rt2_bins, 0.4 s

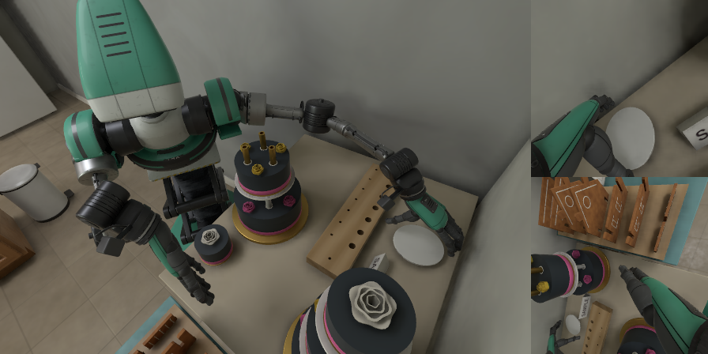R 622 100 223, 4 94 -34, 42 -33 -85, 29, tips 56 104 74, 27 143 96, 4 153 102, -18 145 97, -40 120 88. L 648 575 40, 0 -1 -100, -84 -54 1, 96, tips 15 30 112, 21 -124 112, 4 -125 113, -13 -125 109, -30 -121 88. Base. Camera 896 154 678, -69 13 -71, 30 95 -11

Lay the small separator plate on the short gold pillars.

0 128 128 128 128 128 128 179 128 128 128 128 128 128 128 128 128 128 128 128 128 128 128 133 128 126 129 128 135 0 128 132 126 128 126 128 128 128 128 128 128 128 128 128 128 128 128 128
